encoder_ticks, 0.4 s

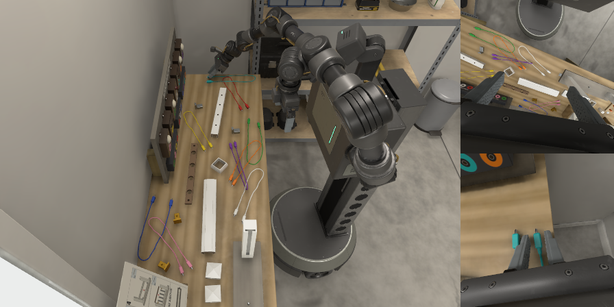R joints 74 81 -124 67 -1 13 -82, 478 -749 808, 64 -4 -77, -6 -100 0, 26. L joints 154 11 -97 113 -62 59 -155, 315 39 1281, 0 0 -100, 0 100 0, 110. Torso joints 738. Base. Camera 605 750 2101, -9 -58 -81, -99 16 0
2895,2966,635,2811,2038,2197,1111,26,3797,2168,948,3339,1348,2715,285,110,738,0,0,2048

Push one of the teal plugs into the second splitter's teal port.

2856,2952,655,2793,2057,2198,1120,26,3798,2168,948,3337,1347,2716,283,110,737,0,0,2048
